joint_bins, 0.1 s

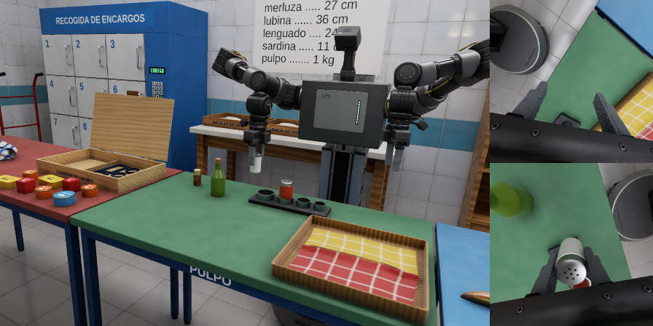R joints 115 27 -115 109 -71 17 91, 504 -210 138, 0 -1 -100, -98 21 0, 39. L joints 127 37 -117 128 -69 20 110, 426 250 182, 0 0 -100, 93 36 0, 72. Torso joints 663. Base. Camera 1626 301 466, -86 -43 -26, -45 89 4

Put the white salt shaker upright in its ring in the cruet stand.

129 115 130 119 128 133 127 61 128 128 128 128 128 128 128 167 128 128 128 128
